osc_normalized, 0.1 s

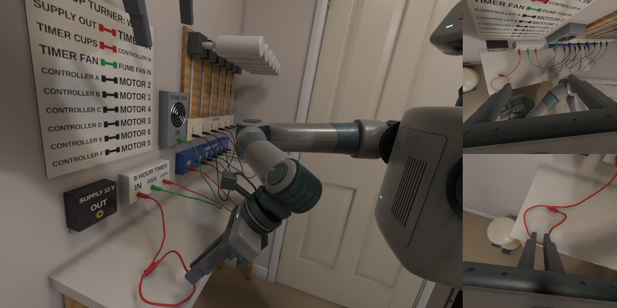R 488 200 67, 58 11 -81, 18 -98 0, 16. L 593 164 514, 18 -49 -85, 0 -87 50, 128. Base. Camera 336 510 403, 31 -92 -25, -93 -34 10

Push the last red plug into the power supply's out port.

[0.039, -0.025, 0.007, 0.000, 0.021, 0.098, 0.50, 0.000, 0.000, 0.000, 0.000, 0.000, 0.000, -1.00, 0.000, 0.000, 0.000]
